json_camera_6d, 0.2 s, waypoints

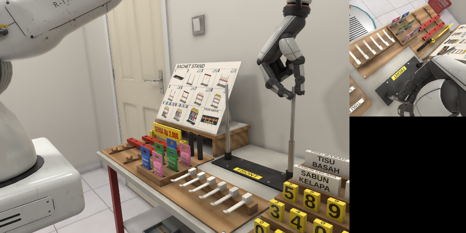R 321 -70 680, 39 92 -6, -68 33 65, 4, tips 21 53 177, 34 77 178, 9 79 179, -14 57 94, -30 55 84. Base. Camera 376, -7 -97 -22
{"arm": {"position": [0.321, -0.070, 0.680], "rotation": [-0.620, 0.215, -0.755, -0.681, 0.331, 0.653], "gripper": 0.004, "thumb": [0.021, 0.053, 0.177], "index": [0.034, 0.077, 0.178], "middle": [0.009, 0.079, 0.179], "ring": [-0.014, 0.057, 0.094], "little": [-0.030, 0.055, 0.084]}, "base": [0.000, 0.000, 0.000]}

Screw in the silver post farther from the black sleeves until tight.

{"arm": {"position": [0.320, -0.069, 0.679], "rotation": [-0.624, 0.217, -0.751, -0.679, 0.327, 0.658], "gripper": 0.000, "thumb": [0.024, 0.079, 0.167], "index": [0.031, 0.066, 0.173], "middle": [0.008, 0.067, 0.172], "ring": [-0.014, 0.057, 0.090], "little": [-0.030, 0.056, 0.081]}, "base": [0.000, 0.000, 0.000]}
